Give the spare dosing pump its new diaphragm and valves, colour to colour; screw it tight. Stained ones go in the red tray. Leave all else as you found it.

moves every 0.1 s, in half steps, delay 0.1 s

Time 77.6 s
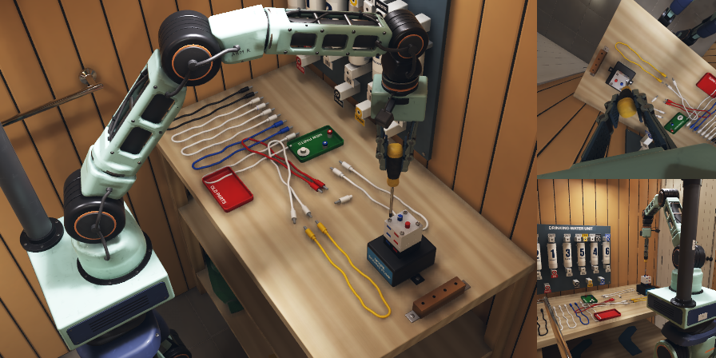C545 R542716478500600500404500528028e456633458

R502500499500608500500
R500498500500610500500
R500500500500608500500
R500500500500610500500
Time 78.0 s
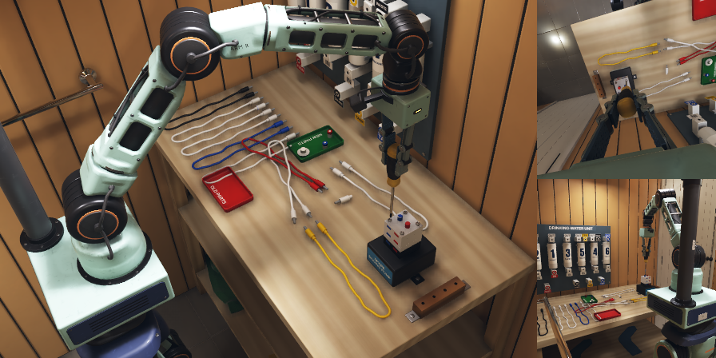C545 R542717478500600500465500594028e455634463

R499500498500610500500
R500500500501610502500
R500500500501610502500
R499500498498610501500
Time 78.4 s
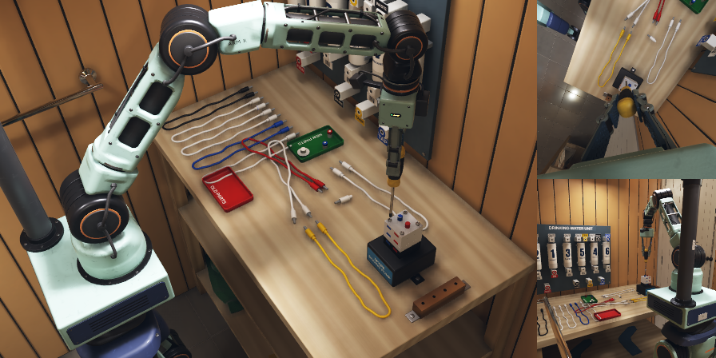C545 R542717477500600501546499589028e455634467

R497500499498608501500
R498502501500608500500
R498502501500608500500e497508528
R500504500500602500500
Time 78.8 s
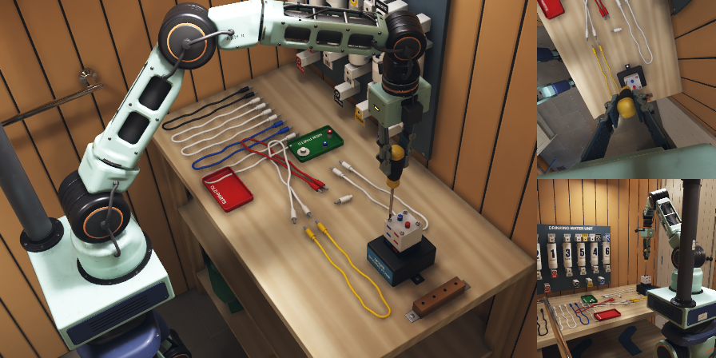C545 R541717477500600500596500526028e454636472

R500510500500564500500
R499516498500514500500
R500512500500456500500
R500508500500412500500
